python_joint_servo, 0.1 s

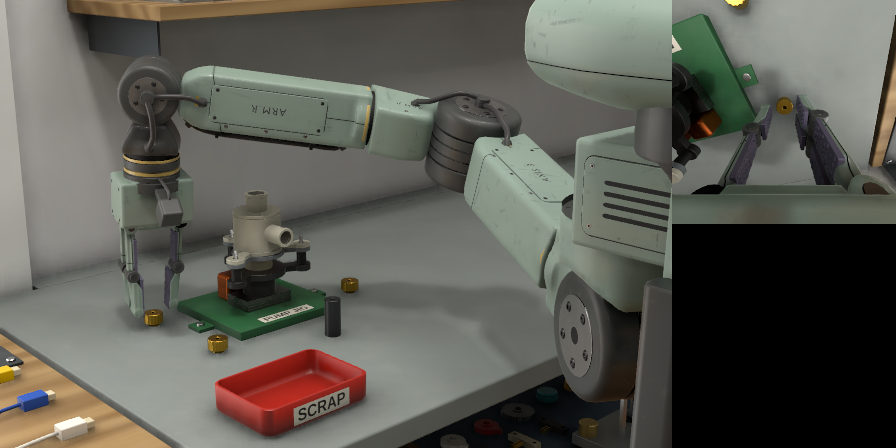R joints 31 104 -83 83 -81 96 -110, 802 120 39, 9 0 -100, 28 96 3, 31. Torso joints 560. Camera -213 703 444, 73 -63 -27, -65 -76 -1
arm.servo_j([0.536, 1.816, -1.441, 1.447, -1.414, 1.669, -1.926])
arm.gripper.move(0.031)
torso.move(0.560)

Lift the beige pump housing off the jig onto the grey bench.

arm.servo_j([0.527, 1.883, -1.389, 1.382, -1.363, 1.738, -1.977])
arm.gripper.move(0.071)
